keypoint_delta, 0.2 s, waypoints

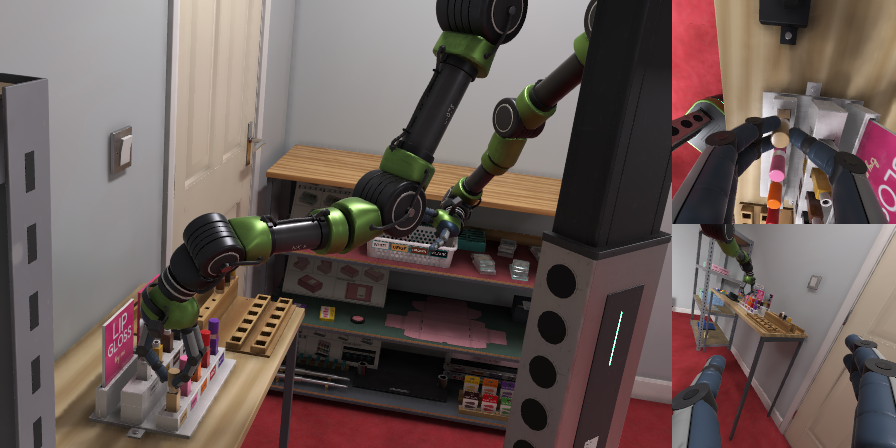R 270 591 1849, -77 -1 -63, -57 -43 70, 126, tips 0 -75 146, 12 74 147, -12 74 147. L -201 616 1053, 5 100 -1, -99 5 16, 7, tips 0 12 144, 12 -12 146, -12 -13 146. Base. Camera 705, 3 31 95, 100 -10 0

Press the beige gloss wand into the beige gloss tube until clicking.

R500500500500500501500500501i500500500m500500500 L501502501506501499492501501t500481491i500518492m500518492 B500500500
